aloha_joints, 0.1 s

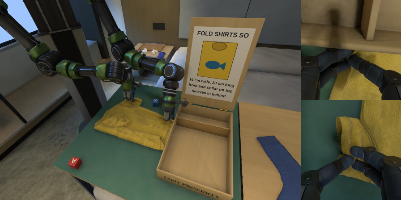R joints -49 25 69 41 -87 96, 385 248 42, 0 4 -100, 68 -73 -3, 0, tips 0 -4 141, 12 8 145, -12 7 145. L joints 21 22 72 36 -80 110, 610 361 30, -2 2 -100, 68 -73 -3, 0, tips 0 4 141, 12 -7 145, -12 -7 144. Torso joints 662. Base. Camera 1047 95 607, -69 28 -66, 43 90 -7
[0.366, 0.380, 1.265, 0.623, -1.396, 1.918, 0.00, 0.000, 0.004, 0.141, 0.012, -0.007, 0.145, -0.012, -0.007, 0.144, -0.858, 0.432, 1.203, 0.720, -1.519, 1.674, 0.00, 0.000, -0.004, 0.141, 0.012, 0.008, 0.145, -0.012, 0.007, 0.145, 0.662, 0.000, 0.000, 0.000]

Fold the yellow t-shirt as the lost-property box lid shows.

[0.344, 0.395, 1.273, 0.593, -1.412, 1.954, 0.00, 0.000, -0.008, 0.135, 0.012, 0.006, 0.139, -0.012, 0.005, 0.139, -0.819, 0.409, 1.283, 0.747, -1.567, 1.667, 0.00, 0.000, 0.009, 0.134, 0.012, -0.006, 0.139, -0.012, -0.006, 0.138, 0.662, 0.000, 0.000, 0.000]
